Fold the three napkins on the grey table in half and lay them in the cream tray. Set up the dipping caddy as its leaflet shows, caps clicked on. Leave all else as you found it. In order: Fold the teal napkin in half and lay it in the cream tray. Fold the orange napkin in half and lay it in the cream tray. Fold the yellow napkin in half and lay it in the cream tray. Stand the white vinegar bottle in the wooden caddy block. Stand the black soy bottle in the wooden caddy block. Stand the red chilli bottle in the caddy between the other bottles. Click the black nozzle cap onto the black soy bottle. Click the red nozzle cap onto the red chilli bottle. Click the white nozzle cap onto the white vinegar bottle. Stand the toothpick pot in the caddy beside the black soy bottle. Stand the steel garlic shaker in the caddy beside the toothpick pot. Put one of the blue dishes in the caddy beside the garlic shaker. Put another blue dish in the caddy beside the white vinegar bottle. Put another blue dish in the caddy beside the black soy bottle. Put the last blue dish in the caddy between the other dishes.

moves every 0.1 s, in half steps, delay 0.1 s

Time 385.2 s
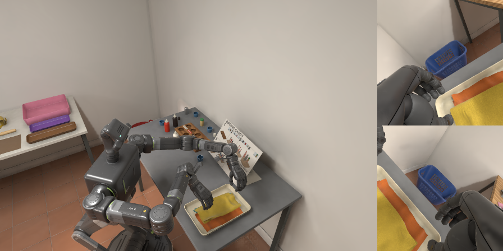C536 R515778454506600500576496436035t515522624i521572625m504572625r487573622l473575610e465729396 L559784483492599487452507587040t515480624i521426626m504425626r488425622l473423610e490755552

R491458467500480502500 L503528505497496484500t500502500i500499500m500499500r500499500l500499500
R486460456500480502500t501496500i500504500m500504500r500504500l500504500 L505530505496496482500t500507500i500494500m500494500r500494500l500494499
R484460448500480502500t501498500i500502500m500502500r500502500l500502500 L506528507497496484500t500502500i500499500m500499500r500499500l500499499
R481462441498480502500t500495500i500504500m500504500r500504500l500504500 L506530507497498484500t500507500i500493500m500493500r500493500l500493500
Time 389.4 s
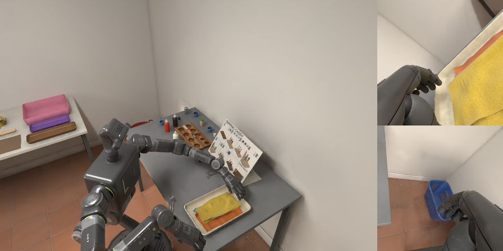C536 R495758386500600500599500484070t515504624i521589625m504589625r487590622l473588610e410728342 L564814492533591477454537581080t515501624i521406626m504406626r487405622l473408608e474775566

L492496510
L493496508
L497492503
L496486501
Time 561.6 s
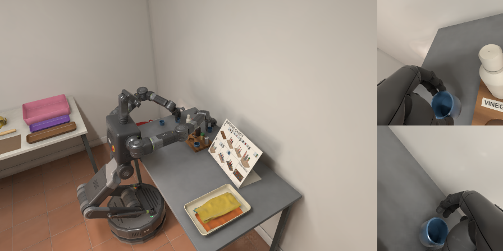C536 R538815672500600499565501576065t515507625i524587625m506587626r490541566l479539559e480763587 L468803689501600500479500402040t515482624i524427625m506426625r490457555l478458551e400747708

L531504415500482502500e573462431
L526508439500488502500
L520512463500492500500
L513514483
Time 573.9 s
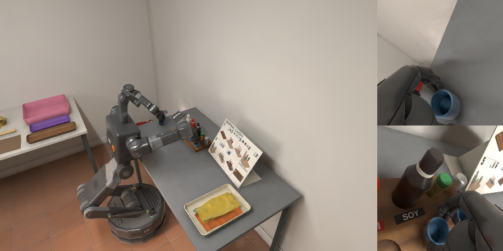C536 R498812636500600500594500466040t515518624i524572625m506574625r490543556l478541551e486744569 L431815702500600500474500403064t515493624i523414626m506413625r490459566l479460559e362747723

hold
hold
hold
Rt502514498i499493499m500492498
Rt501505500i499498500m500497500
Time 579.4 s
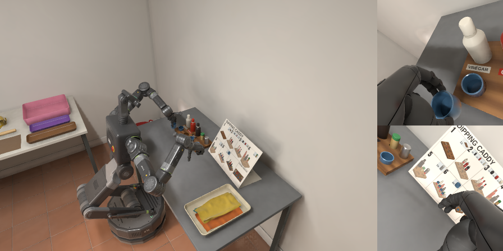C536 R504773540500600500577500564090t515494624i524600626m506599626r490540566l479539559e445766472 L463800666500600500484500401040t515482624i524426625m506427625r490458556l478458551e407731697

L570500446500492498500
L576502455500492500500
L578508464500494500500
L574516475500496498500
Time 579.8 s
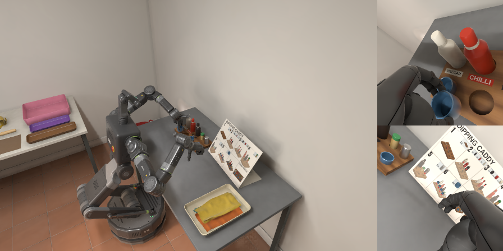C536 R504773540500600500577500564090t515494624i524600626m506599626r490540566l479539559e445766473 L478801657499600500490500401040t515482624i524426625m506427625r490458556l478458551e419735684

L556522486500498498500
L534524495
L514522499
L505514503
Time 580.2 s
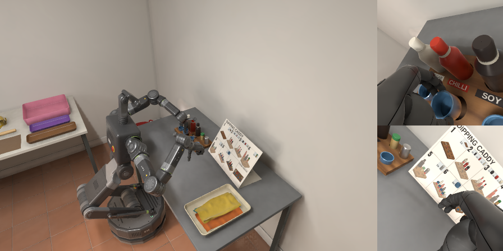C536 R504773540500600500577500564090t515494624i524600626m506599626r490540566l479539559e445766473 L486805654499600500491500400040t515482624i524426625m506427625r490458556l478458551e423739678

L500508502
hold
hold
hold
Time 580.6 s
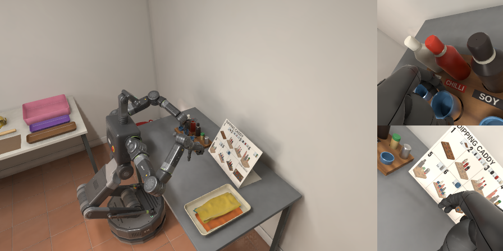C536 R504773540500600500577500564090t515494624i524600626m506599626r490540566l479539559e445766473 L487807654500600500491500400040t515482624i524426625m506427625r490458556l478458551e424740678

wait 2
R497496503 L497498503
R495496503
L497498503
R497498503
hold
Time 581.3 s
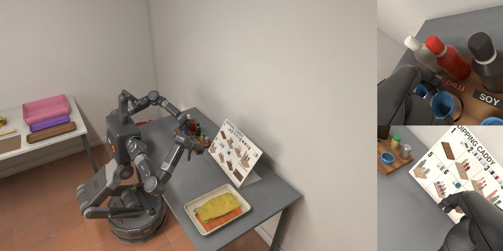C536 R503773540500600500577500564090t515494624i524600626m506599626r490540566l479539559e445766473 L487807655500600500491500400040t515482624i524426625m506427625r490458556l478458551e424740678

hold
L496500501
hold
L496504501
L498504500
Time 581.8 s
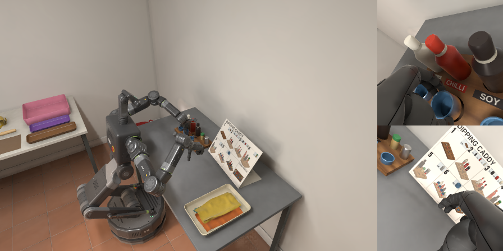C536 R503773540500600500577500564090t515494624i524600626m506599626r490540566l479539559e445766473 L486807655500600500490500400040t515482624i524426625m506427625r490458556l478458551e424741678

L498506500
L498504500
L496506501
L496508501e503496493
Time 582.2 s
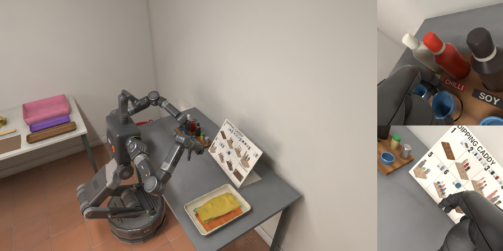C536 R503773540500600500577500564090t515494624i524600626m506599626r490540566l479539559e445766473 L486809655500600500491500400040t515482624i524426625m506427625r490458556l478458551e424742678

L498510500e503498493
L498508500e505506495
L498508500500498500500e502510500
L496508501e503508497
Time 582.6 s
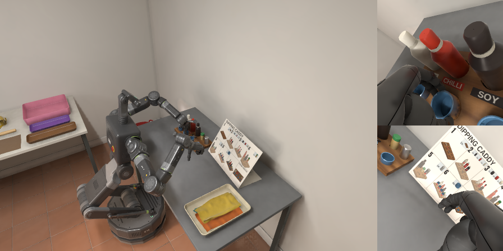C536 R503773540500600500577500564090t515494624i524600626m506599626r490540566l479539559e445766473 L486811655500600500491500400040t515482624i524426625m506427625r490458556l478458551e424742678

L498506500
L498504500
hold
hold
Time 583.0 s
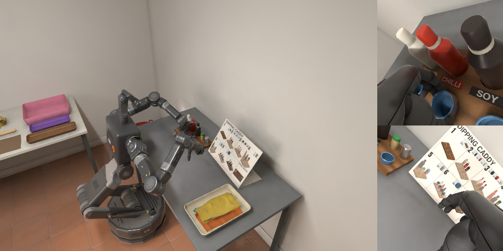C536 R503773540500600500577500564090t515494624i524600626m506599626r490540566l479539559e445766473 L486812655500600500491500400040t515482624i524426625m506427625r490458556l478458551e425743678

Lt501486498i499508499m500507498
Lt500495500i500503500m500503500
Lt500501500i500499500m500499500
Lt500501500i500498500
Lt500501500i500498500m500498500
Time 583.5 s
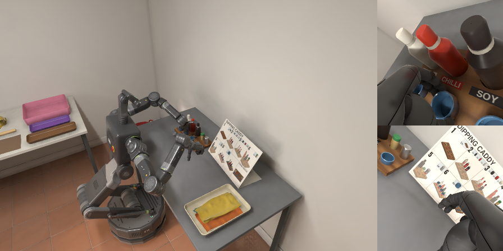C536 R503773540500600500577500564090t515494624i524600626m506599626r490540566l479539559e445766473 L486812655500600500491500400043t515484624i524425626m506426626r490458556l478458551e425743678

Lt500502500i500497500m500497500
Lt500505500i500494500m500492500r500501501l500501501
Lt500507500i500492500m500491500r500503503l500501504
Lt500505500r500501506l500501503
Lt500502500r500501505l501501506
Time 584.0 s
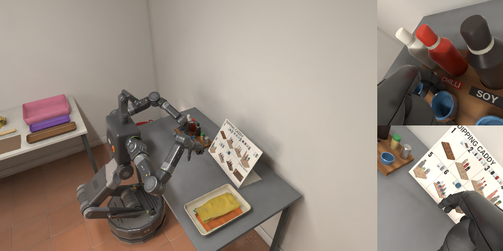C536 R503773540500600500577500564090t515494624i524600626m506599626r490540566l479539559e445766473 L486812655500600500491500400058t515490624i524417626m506417626r490460558l478460554e425743678

Ll501501504
Lr500500502l501501504
Lr500500502
Lr500500502
Lr500500502
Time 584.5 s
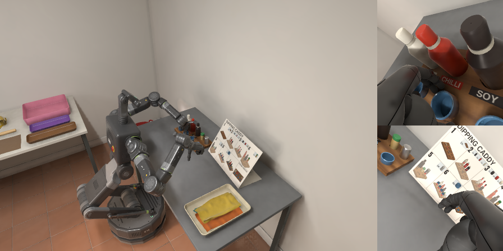C536 R503773540500600500577500564090t515494624i524600626m506599626r490540566l479539559e445766473 L486812655500600500491500400060t515491624i524416626m506416626r490460564l479461559e425743678

hold
L496494501
L496488501
L496478501t500501500
L498466500
L492452500500502500500t500502500i500498500m500498500
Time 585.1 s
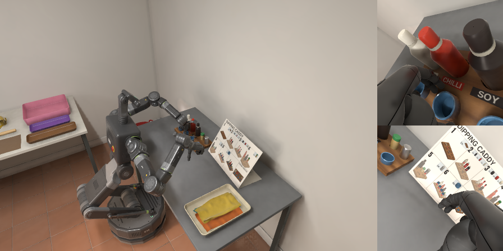C536 R503773540500600500577500564090t515494624i524600626m506599626r490540566l479539559e445766473 L486810655500600500491500400060t515491624i524416626m506416626r490460565l479461559e424741678

L480442502500506500500
L459440507500514498500t500502500i500497500m500497500
Re500502500 L432442517500526498500e445448555
L415446525500534500500t500503500i500497500m500497500
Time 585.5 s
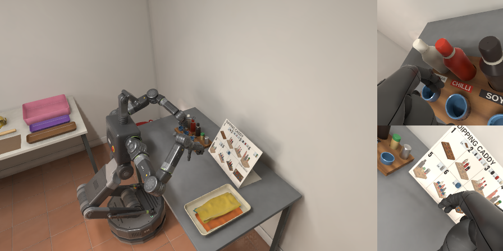C536 R503773540500600500577500564090t515494624i524600626m506599626r490540566l479539559e445766473 L483801655500600500487500401064t515493624i524414626m506414626r490460566l479461559e421736681

L412450530500534502500
L415450533500534500500t500504500i500497500m500497500
L417450535500534500500
L420452538500536500500t500504500i499496500m500496500
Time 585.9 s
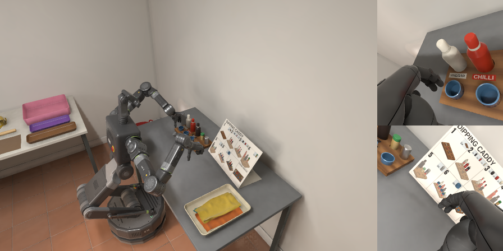C536 R503773540500600500577500564090t515494624i524600626m506599626r490540566l479539559e445766473 L465790662501600500463501407071t515496624i524410626m506410626r490460566l479461559e401726699

L423456540500536502500e398482559
L425458541500536502500t500504500i500496500m500496500
L429462538500536500500
L434466535500534500500t500503500i500497500m500497500
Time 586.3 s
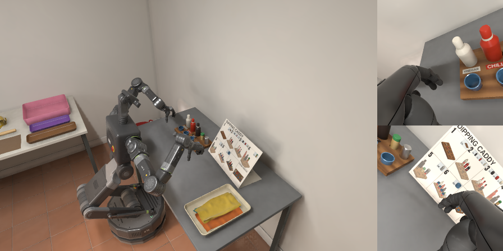C536 R503773540500600500577500564090t515494624i524600626m506599626r490540566l479539559e445766473 L453783669500600500444500417078t515500624i523406626m506406626r490460566l479461559e386724708

L436468535500534500500
L440470534500534500500t501503500i500497500m500497500
L443472531500534500500
L451478527500532500500t500502500i500498500m500498500
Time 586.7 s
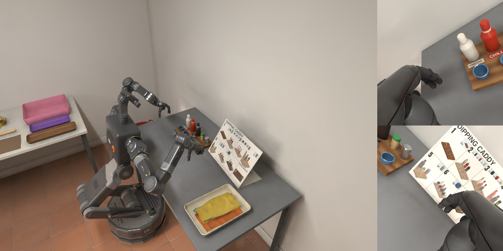C536 R503773540500600500577500564090t515494624i524600626m506599626r490540566l479539559e445766473 L439776676501600500424501434086t515504624i524402626m506403626r490460566l479461559e362730718

L458482524500528500500t500501500
L469488519500520500500m500499500
L480490513500514500500
L489494506
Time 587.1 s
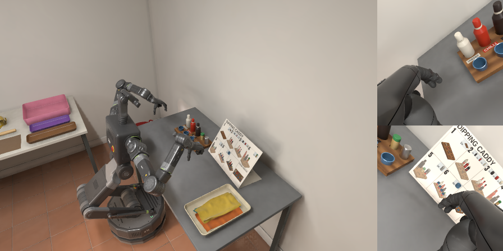C536 R503773540500600500577500564090t515494624i524600626m506599626r490540566l479539559e445766473 L432773680501600500415501447089t515505624i524401626m507402626r490460566l479461559e352734720

hold
hold
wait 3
L500500502
hold
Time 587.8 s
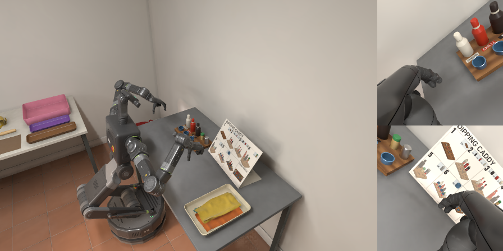C536 R503773540500600500577500564090t515494624i524600626m506599626r490540566l479539559e445766473 L431773681501600500413501450089t515505624i524401626m507401626r490460566l479461559e349735720

hold
L498500500
hold
hold
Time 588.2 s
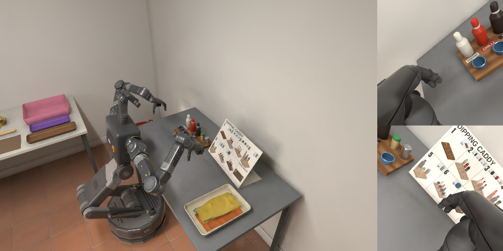C536 R503773540500600500577500564090t515494624i524600626m506599626r490540566l479539559e445766473 L431773681501600500414501450089t515505624i524401626m507401626r490460566l479461559e350735720

hold
hold
hold
hold
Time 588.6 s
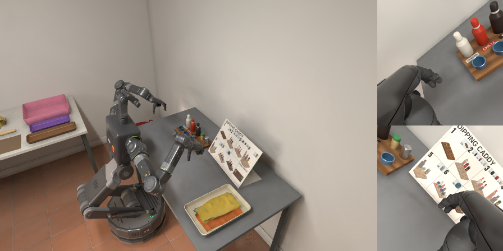C536 R503773540500600500577500564090t515494624i524600626m506599626r490540566l479539559e445766473 L431773681501600500414501450089t515505624i524401626m507401626r490460566l479461559e350735720

done
